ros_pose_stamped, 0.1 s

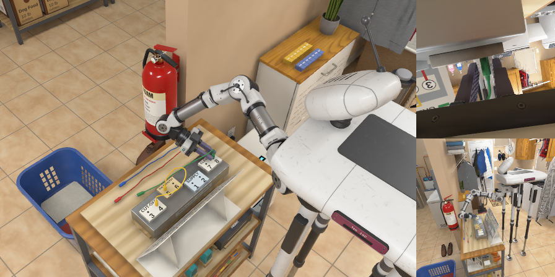R 598 -40 907, -87 -31 -38, 34 -94 -1, 22. Base. Camera -28 785 2175, 41 -52 -75, -74 -67 6
pose: {position: {x: 0.5977, y: -0.0402, z: 0.9070}, orientation: {x: 0.820, y: 0.144, z: -0.547, w: 0.093}}
gripper: {position: 0.0216}
base: {forward: 0.0000, left: 0.0000, turn_left: 0.000}

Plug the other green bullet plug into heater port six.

pose: {position: {x: 0.6122, y: -0.0339, z: 0.9126}, orientation: {x: 0.822, y: 0.146, z: -0.543, w: 0.094}}
base: {forward: -0.0001, left: -0.0001, turn_left: 0.000}
